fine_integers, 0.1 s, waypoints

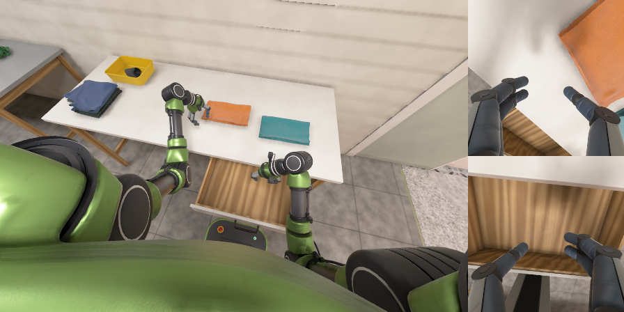R 375 -65 894, 7 3 -100, 18 -98 -2, 56, tips 0 -37 145, 12 36 146, -12 37 146. L 643 326 916, 8 -7 -99, 76 -64 10, 55, tips 0 37 146, 12 -35 146, -12 -35 146. Base. Camera 97 15 1583, 47 11 -88, 22 -97 0
37537,-6466,89356,-30986,-2801,-1146,5640,0,-3710,14549,1151,3626,14622,-1152,3653,14621,64303,32624,91604,27624,12856,670,5501,0,3670,14552,1151,-3541,14632,-1152,-3539,14620,0,0,0

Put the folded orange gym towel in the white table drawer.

47506,-2389,90526,-30380,2287,-887,5765,0,-3736,14551,1151,3589,14618,-1152,3617,14617,65249,32770,90961,27763,12739,589,5507,0,3697,14555,1151,-3541,14621,-1152,-3558,14617,-71,32,0
